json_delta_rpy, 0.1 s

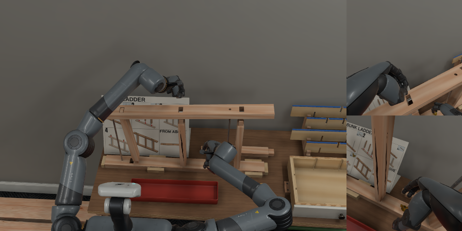R 588 -238 147, 0 35 -94, 100 0 0, 69, tips 17 4 124, 27 89 125, 6 89 124, -13 40 66. L 639 -133 476, 0 -36 -93, -100 1 0, 0, tips 19 -50 115, 25 -60 122, 6 -59 120, -14 -43 56. Base. Camera -587 -267 1692, 68 9 -73, 9 -100 -5

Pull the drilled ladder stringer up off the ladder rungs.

{"right": {"position": {"x": -0.3, "y": -0.2, "z": 0.5}, "grip": 0.73}, "left": {"position": {"x": -0.2, "y": 0.5, "z": 0.1}, "grip": 0.15, "thumb": {"thumb_x": -0.3, "thumb_y": -3.3, "thumb_z": 0.3}, "index": {"index_x": -0.3, "index_y": 4.1, "index_z": -0.3}, "middle": {"middle_x": 0.0, "middle_y": 4.8, "middle_z": 0.1}}, "base": {"forward": -0.4, "left": 0.0, "turn_left": 0.1}}
